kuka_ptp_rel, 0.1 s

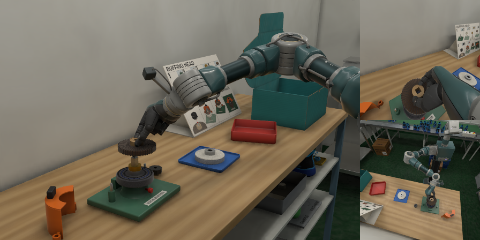R joints 108 45 -111 108 -130 76 -39, 641 -158 172, 47 30 -83, 52 -85 -1, 18, tips 15 24 124, 15 69 125, 7 45 63, -10 41 57, -21 41 52. Torso joints 665. Base. Camera 161 743 538, 36 -89 -29, -93 -38 1

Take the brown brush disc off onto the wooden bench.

PTP_REL {A1 1.14, A2 3.52, A3 -0.62, A4 1.88, A5 -0.09, A6 -0.68, A7 -1.64}
GRIP(2.6)
SET_ring({ring_x 0.3, ring_y 1.7, ring_z -0.7})
SET_little({little_x -0.7, little_y 1.7, little_z -1.6})
SET_torso({t1 -1.4})
